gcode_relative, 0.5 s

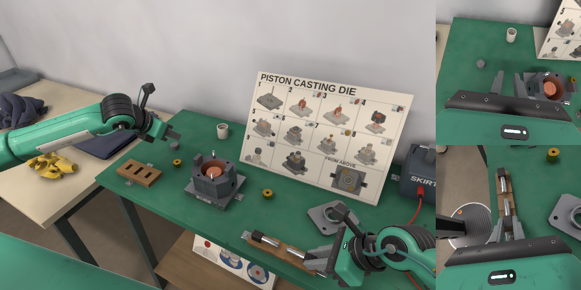R 451 -244 27, 13 64 -75, 98 -21 0, 19. L 667 194 149, 64 -23 -73, -34 -94 0, 23. Base. Camera 89 -202 622, 73 32 -61, 34 -94 -9

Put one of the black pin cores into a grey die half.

T1 G91 G1 X3.2 Y3.5 Z26.4 A0.0 B0.0 C0.0 S0.0
T2 G91 G1 X0.0 Y0.0 Z0.0 A0.0 B0.0 C0.0 S23.4
